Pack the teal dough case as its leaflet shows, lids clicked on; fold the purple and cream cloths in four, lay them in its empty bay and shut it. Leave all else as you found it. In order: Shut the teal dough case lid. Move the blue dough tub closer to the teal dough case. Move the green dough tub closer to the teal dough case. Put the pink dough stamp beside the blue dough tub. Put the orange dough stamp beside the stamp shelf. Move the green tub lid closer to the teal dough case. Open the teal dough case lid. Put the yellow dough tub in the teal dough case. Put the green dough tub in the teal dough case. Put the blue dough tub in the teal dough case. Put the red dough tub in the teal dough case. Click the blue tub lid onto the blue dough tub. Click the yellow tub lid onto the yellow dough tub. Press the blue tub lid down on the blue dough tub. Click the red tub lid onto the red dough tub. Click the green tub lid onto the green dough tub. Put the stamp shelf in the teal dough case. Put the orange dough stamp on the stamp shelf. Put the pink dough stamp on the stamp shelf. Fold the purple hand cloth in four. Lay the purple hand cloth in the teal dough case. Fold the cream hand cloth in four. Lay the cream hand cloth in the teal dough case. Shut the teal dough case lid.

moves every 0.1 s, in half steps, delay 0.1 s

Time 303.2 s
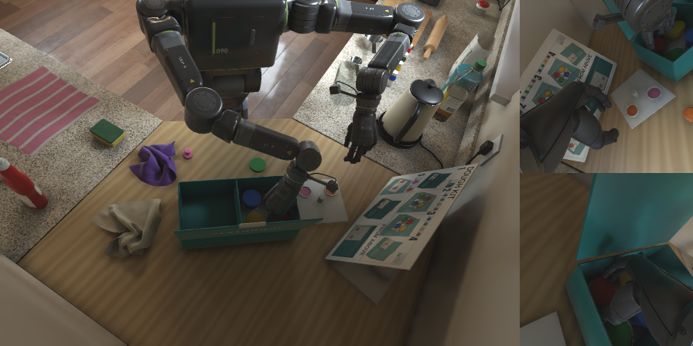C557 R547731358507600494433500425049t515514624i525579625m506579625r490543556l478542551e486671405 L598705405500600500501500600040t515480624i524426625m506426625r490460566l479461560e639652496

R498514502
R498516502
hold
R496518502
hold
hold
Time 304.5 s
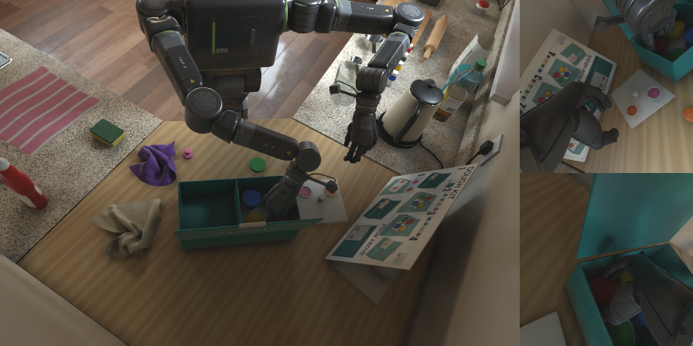C557 R547732358507600493433500425049t514515624i525579625m506578624r490543556l478542551e487671405 L598705405500600500501500600040t515480624i524426625m506426625r490460566l479461560e639652496

hold
R498522502
R498524502
R498526502
R498526502
hold
R498526502
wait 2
R498520502t504537490i497482497m499482496
R498514502t504533492i498484497m499484496
R498508502t503530493i498485498m500485497
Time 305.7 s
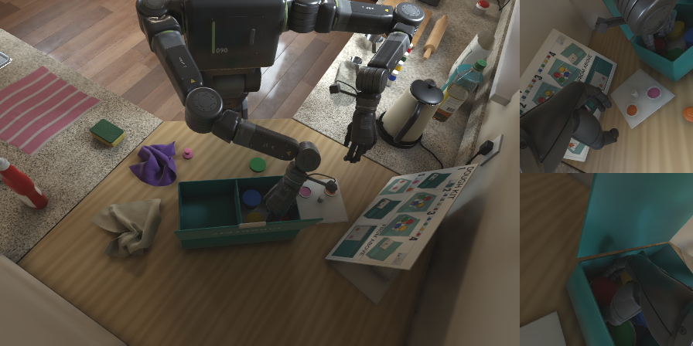C557 R547732358507600493433499425049t514514624i525578625m506578624r490543556l478542550e487672405 L598704405500600500501500600040t515480624i524426625m506426625r490460566l479461560e639652496

R498502502t503528494i498487498m500486497
R498498502t503526495m500487498
R498492502t503525496i498488499m500488498
R498488502t503524496i498489499
R498484504500500500500t502524496
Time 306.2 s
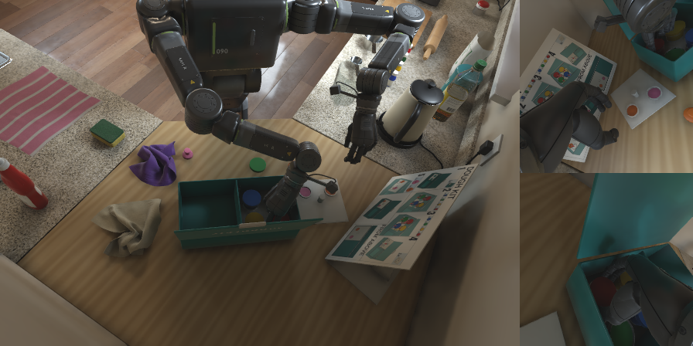C557 R547732357507600494433500425050t514513624i524579625m506578625r490543556l478542550e486671405 L598705404500600500501500600040t515480624i524426625m506426625r490460566l479461560e639652496

R498486504t501523496m500489497
hold
hold
hold
R498500502t501522496
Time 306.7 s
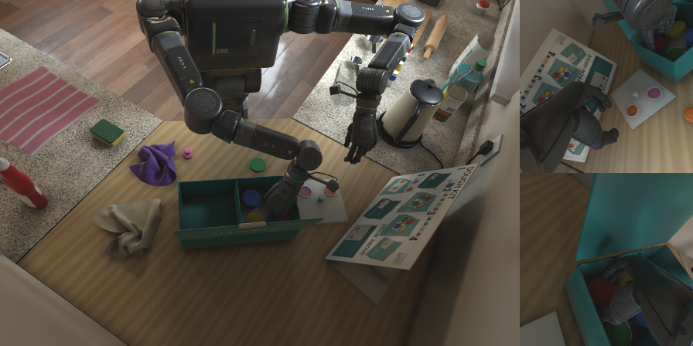C557 R547730358506600494433500425050t515514624i524579626m506578625r490543556l478542550e486671404 L598705404500600500501500600040t515480624i524426625m506426625r490460566l479461560e639652496

R498502502
R496506502i499489499m500489498
R496506502
hold
R498500502
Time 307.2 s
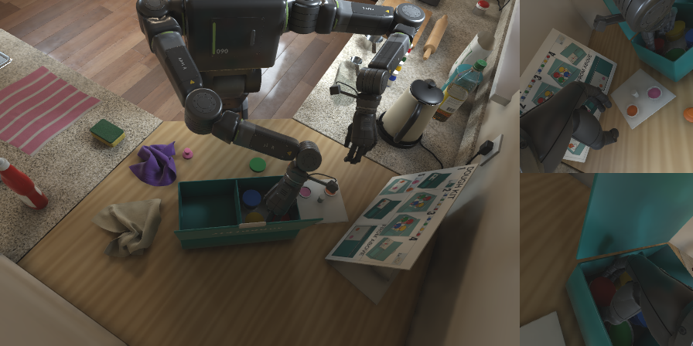C557 R547731358506600494433500425050t515514624i524579626m506579625r490543556l478542550e486671405 L598705404500600500501500600040t515480624i524426625m506426625r490460566l479461560e639652496

hold
hold
hold
R500496504t500511499i499495499m500494499
Rt500499500i500499500m500499500
R500496504i500501500m500501500
